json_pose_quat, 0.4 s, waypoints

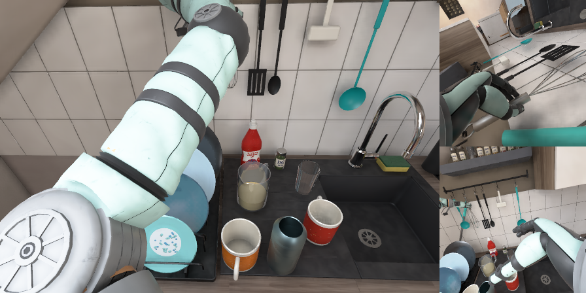R 435 -62 515, -24 82 -53, 93 35 11, 81, tips 13 -10 103, 18 89 104, 3 90 105. L 593 595 535, 74 53 -42, -58 82 1, 13, tips 13 -27 104, 18 -53 105, 3 -53 105. Camera 65 65 648, 53 59 -61, 73 -68 -2
{"right": {"position": [0.435, -0.062, 0.515], "rotation": [0.370, -0.477, -0.732, -0.316], "gripper": 0.081, "thumb": [0.013, -0.010, 0.103], "index": [0.018, 0.089, 0.104], "middle": [0.003, 0.090, 0.105]}, "left": {"position": [0.593, 0.595, 0.535], "rotation": [0.513, -0.254, 0.803, 0.166], "gripper": 0.013, "thumb": [0.013, -0.027, 0.104], "index": [0.018, -0.053, 0.105], "middle": [0.003, -0.053, 0.105]}}

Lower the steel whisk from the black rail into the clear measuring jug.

{"right": {"rotation": [0.370, -0.477, -0.732, -0.317]}, "left": {"position": [0.593, 0.594, 0.535], "gripper": 0.000, "thumb": [0.015, -0.042, 0.099], "index": [0.017, -0.044, 0.102], "middle": [0.004, -0.048, 0.103]}}
